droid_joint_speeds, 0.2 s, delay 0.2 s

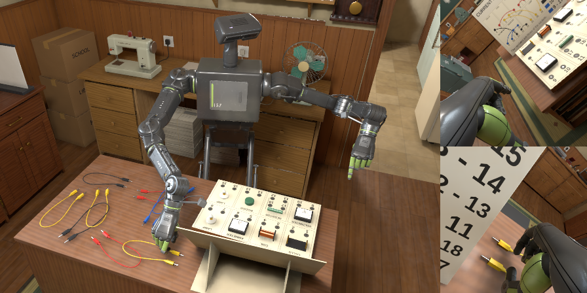R joints 74 16 -81 50 43 -61 61, 698 -157 818, 0 0 -100, 96 -29 0, 12, tips 17 27 106, 18 64 107, 6 43 73, -10 40 66, -21 39 59. L joints -17 70 42 101 89 -82 -24, 382 503 968, 0 -1 -100, -92 39 0, 72, tips 15 12 123, 15 -106 124, 6 -44 74, -10 -40 66, -22 -39 60. Torso joints 382. Base. Camera 1494 65 1827, -81 -6 -58, -8 100 1

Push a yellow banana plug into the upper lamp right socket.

[-0.13, -0.24, -0.02, -0.33, -0.11, 0.14, 0.06, 0.88, 0.000, 0.000, 0.000, -0.001, 0.010, 0.002, 0.000, 0.000, 0.000, 0.000, 0.000, 0.000, 0.000, 0.000, 0.000, 0.00, 0.00, 0.00, 0.00, 0.00, 0.00, 0.00, 0.25, 0.000, 0.000, 0.000, 0.000, 0.000, 0.000, 0.000, 0.000, 0.000, 0.000, 0.000, 0.000, 0.000, 0.000, 0.000, 0.000, 0.000, 0.000, 0.00]
